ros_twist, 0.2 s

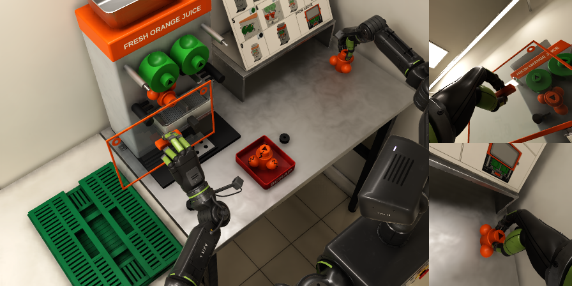R 625 -565 78, 0 1 -100, 88 -47 0, 29, tips 15 24 125, 24 68 126, 6 69 126, -10 41 66, -21 39 60. L 541 247 323, 100 1 0, 0 0 -100, 11, tips 15 -32 124, 23 -58 125, 7 -58 125, -10 -43 56, -22 -42 51. Base. Camera -129 604 1305, 48 -36 -80, -62 -78 -2

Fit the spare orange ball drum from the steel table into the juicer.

right_twist: {linear: {x: 0.000, y: 0.000, z: 0.000}, angular: {x: 0.00, y: 0.00, z: 0.00}}
right_gripper: {position: 0.013}
right_thumb: {thumb_x: 0.005, thumb_y: 0.063, thumb_z: -0.017}
right_index: {index_x: -0.004, index_y: -0.017, index_z: -0.008}
right_middle: {middle_x: 0.000, middle_y: -0.018, middle_z: -0.012}
right_ring: {ring_x: 0.000, ring_y: 0.000, ring_z: -0.015}
right_little: {little_x: -0.001, little_y: 0.000, little_z: -0.010}
left_twist: {linear: {x: 0.000, y: 0.000, z: 0.000}, angular: {x: 0.00, y: 0.00, z: 0.00}}
left_gripper: {position: 0.000}
left_thumb: {thumb_x: 0.000, thumb_y: 0.000, thumb_z: 0.000}
left_index: {index_x: 0.000, index_y: 0.000, index_z: 0.000}
left_middle: {middle_x: 0.000, middle_y: 0.000, middle_z: 0.000}
left_ring: {ring_x: 0.000, ring_y: 0.000, ring_z: 0.000}
left_little: {little_x: 0.000, little_y: 0.000, little_z: 0.000}
cmd_vel: {linear: {x: 0.000, y: 0.000}, angular: {z: 0.00}}
